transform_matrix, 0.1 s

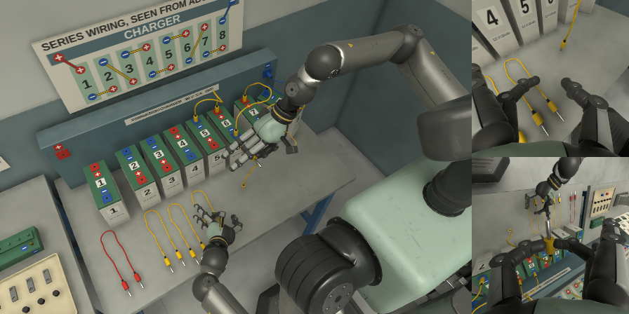R 425 128 1158, 1 50 -87, 0 87 50, 9, tips 0 -15 129, 23 86 142, 0 11 130, -23 80 144. L 442 201 839, 66 -54 -53, -67 -74 -7, 34, tips 0 27 145, 23 -103 129, 0 -25 147, -23 -100 131. Base. Camera 7 451 1918, 48 -31 -82, -51 -86 2
right matrix: -1.000 -0.004 0.006 0.425 0.000 0.868 0.497 0.128 -0.007 0.497 -0.868 1.158; gripper: 0.009; thumb: 0.000 -0.015 0.129; index: 0.023 0.086 0.142; middle: 0.000 0.011 0.130; ring: -0.023 0.080 0.144
left matrix: 0.355 -0.666 0.656 0.442 -0.394 -0.743 -0.541 0.201 0.848 -0.066 -0.526 0.839; gripper: 0.034; thumb: 0.000 0.027 0.145; index: 0.023 -0.103 0.129; middle: 0.000 -0.025 0.147; ring: -0.023 -0.100 0.131
base: 0.000 0.000 0.000

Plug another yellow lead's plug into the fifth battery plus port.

right matrix: -1.000 -0.004 0.006 0.426 0.000 0.868 0.497 0.127 -0.008 0.497 -0.868 1.156; gripper: 0.000; thumb: 0.000 -0.007 0.124; middle: 0.000 -0.003 0.123; ring: -0.023 0.080 0.145
left index: 0.023 -0.103 0.128; ring: -0.023 -0.103 0.129
